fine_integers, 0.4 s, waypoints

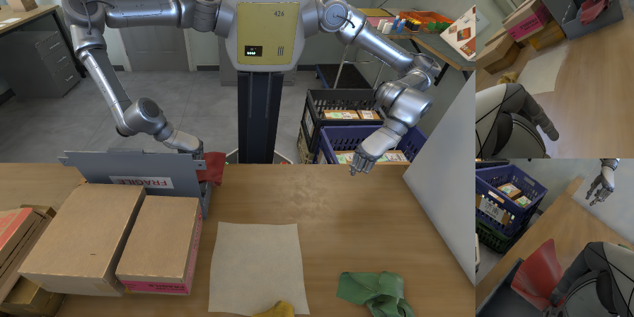R 523 -244 102, 0 0 -100, 2 100 0, 0, tips 17 43 133, 18 60 134, 7 48 68, -11 46 60. L 542 295 113, 0 0 -100, -59 81 0, 18, tips 15 -27 134, 16 -75 136, 7 -47 80, -11 -44 72. Base. Camera 1099 -71 682, -72 -3 -69, -3 100 -1
52276,-24413,10241,-282,-31402,-20,0,1748,4343,13296,1756,5985,13433,716,4838,6810,-1070,4624,6030,54207,29485,11302,9662,-29884,19,1806,1464,-2677,13420,1593,-7480,13567,719,-4725,7955,-1066,-4365,7153,0,0,0

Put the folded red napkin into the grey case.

52316,-26295,7568,-284,-31413,0,0,1741,5110,13013,1883,5160,13134,710,4787,6854,-1069,4627,6023,54206,29505,11294,9661,-29881,29,1824,1431,-2686,13416,1569,-7469,13555,707,-4745,7899,-1075,-4330,7151,-4,12,4
